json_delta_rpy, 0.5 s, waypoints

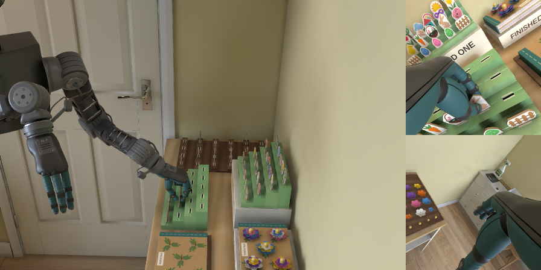R 611 69 463, 0 0 -100, 100 0 0, 96, tips 15 -12 123, 21 106 124, 4 106 125, -13 107 122. L 333 503 79, 6 11 -99, -46 -88 -12, 5, tips 15 -36 124, 24 -56 125, 6 -57 125, -10 -42 56. Base. Camera 1518 -62 1151, -74 41 -53, 48 88 1

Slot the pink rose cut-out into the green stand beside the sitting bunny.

{"right": {"position": {"x": -0.1, "y": -0.1, "z": -0.3}}, "left": {"position": {"x": -1.4, "y": -1.1, "z": 18.2}, "grip": 0.16, "thumb": {"thumb_x": 0.7, "thumb_y": 4.7, "thumb_z": 0.0}, "index": {"index_x": 0.0, "index_y": -6.0, "index_z": -0.1}, "middle": {"middle_x": 0.0, "middle_y": -5.6, "middle_z": 0.0}, "ring": {"ring_x": 0.0, "ring_y": 2.0, "ring_z": 8.8}}, "base": {"forward": 0.1, "left": 0.2, "turn_left": 0.0}}
